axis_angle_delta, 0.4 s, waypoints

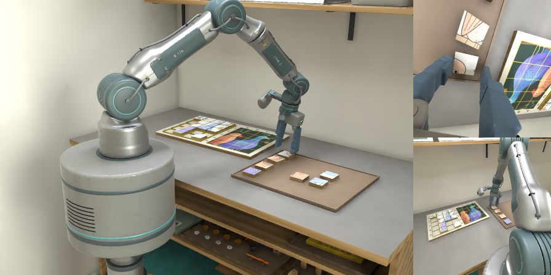R 587 -266 52, 3 22 -98, 15 96 22, 56. Base. Camera -933 -968 652, 78 53 -33, 56 -83 0

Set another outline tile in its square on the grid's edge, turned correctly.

position: -0.2 -0.6 -0.2; rotation: -0.93 0.37 0.05 0.4
base: 0.1 0.0 0.0
